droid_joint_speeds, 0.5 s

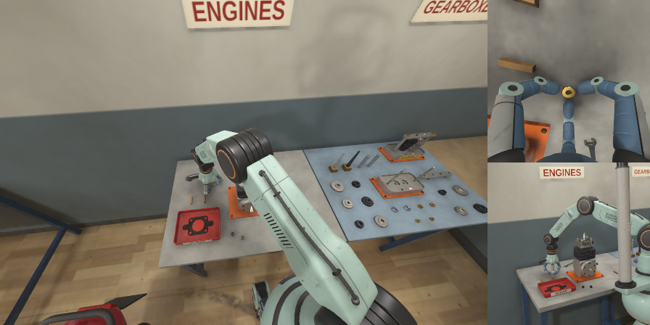R joints -29 59 71 -3 44 49, 524 307 1, 0 1 -100, 95 -30 -1, 30, tips 0 -23 133, 20 12 133, -20 11 132. Torso joints 296. Base. Head -8 50. Camera 47 199 744, 64 -9 -77, -14 -99 0

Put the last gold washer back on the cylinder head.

[0.00, 0.00, 0.00, 0.00, 0.00, 0.00, 0.86, 0.000, 0.012, 0.000, -0.009, -0.004, 0.000, 0.008, -0.004, 0.000, 0.000, 0.000, 0.000, 0.000, 0.00, 0.00]
